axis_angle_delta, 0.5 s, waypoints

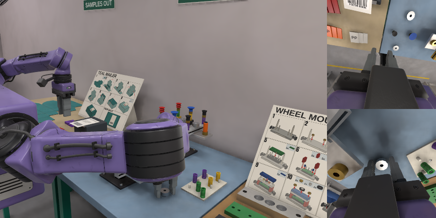R 434 -300 15, 0 0 -100, 93 -37 0, 40. L 352 193 171, 0 0 -100, 3 -100 0, 28. Base. Camera -80 -779 477, 69 67 -27, 70 -71 4

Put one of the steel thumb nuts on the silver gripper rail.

right position: 0.0 0.0 1.1; rotation: 0.00 0.01 1.00 3.5; gripper: 0.0
left position: 0.0 0.0 0.0
base: 0.0 0.0 0.0
